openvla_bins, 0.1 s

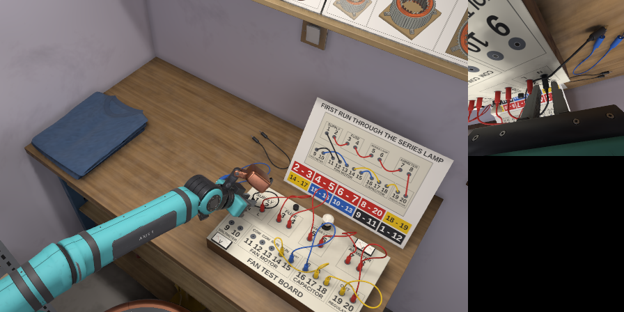R 44 131 1298, 56 14 81, -61 -59 53, 20. Camera 1153, -1 -66 -75

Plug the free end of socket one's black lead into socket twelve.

126 120 118 121 124 138 53
